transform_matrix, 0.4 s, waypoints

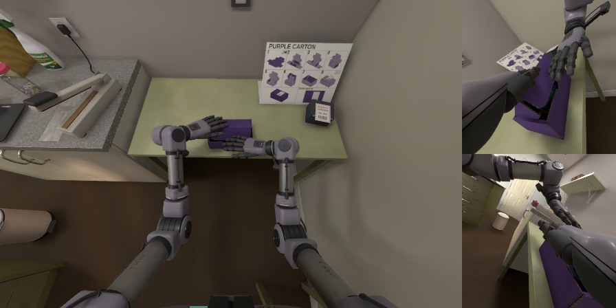R 505 -50 840, 1 43 -90, 25 87 42, 29, tips 56 104 74, 30 143 97, 5 153 102, -20 145 97, -44 123 84. L 579 96 882, 16 -25 -95, -56 78 -30, 31, tips 56 -103 74, 30 -145 96, 5 -154 102, -20 -145 98, -44 -122 85. Base. Head 0 66. Camera 219 0 1511, 41 0 -91, 0 -100 0
right matrix: -0.968 0.251 0.010 0.505 0.230 0.872 0.432 -0.050 0.100 0.421 -0.902 0.840; gripper: 0.029; thumb: 0.056 0.104 0.074; index: 0.030 0.143 0.097; middle: 0.005 0.153 0.102; ring: -0.020 0.145 0.097; little: -0.044 0.123 0.084
left matrix: -0.816 -0.557 0.155 0.579 -0.578 0.775 -0.255 0.096 0.021 -0.298 -0.954 0.882; gripper: 0.031; thumb: 0.056 -0.103 0.074; index: 0.030 -0.145 0.096; middle: 0.005 -0.154 0.102; ring: -0.020 -0.145 0.098; little: -0.044 -0.122 0.085
base: 0.000 0.000 0.000
head: -0.001 1.151

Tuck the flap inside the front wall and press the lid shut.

right matrix: -0.964 0.265 0.011 0.511 0.243 0.867 0.435 -0.050 0.106 0.422 -0.900 0.836; gripper: 0.028; index: 0.030 0.143 0.096; little: -0.044 0.122 0.086
left matrix: -0.817 -0.556 0.154 0.579 -0.577 0.777 -0.251 0.096 0.020 -0.294 -0.956 0.882; gripper: 0.028; thumb: 0.056 -0.104 0.075; index: 0.030 -0.142 0.098; middle: 0.005 -0.153 0.102; little: -0.044 -0.122 0.086
